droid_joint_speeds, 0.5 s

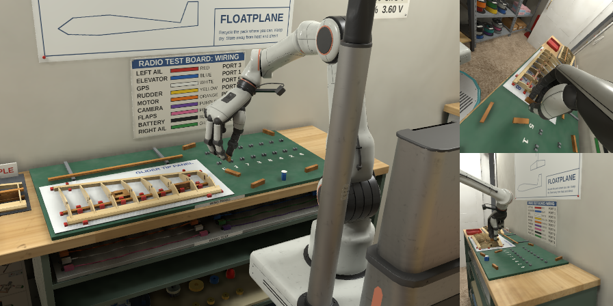R joints 6 10 106 11 92 -142, 506 88 101, -1 2 -100, -10 99 2, 6, tips 21 53 177, 34 81 178, 9 79 179, -14 59 84, -31 57 76. Torso joints 427. Camera -654 720 669, 80 -45 -40, -47 -88 4

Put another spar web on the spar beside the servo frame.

[-0.33, -0.23, 0.28, 0.42, -0.68, 0.85, 1.00, 0.000, 0.000, 0.000, 0.000, 0.000, 0.000, 0.000, 0.000, 0.000, 0.000, 0.000, 0.000, 0.000, 0.000, 0.000, 0.000]
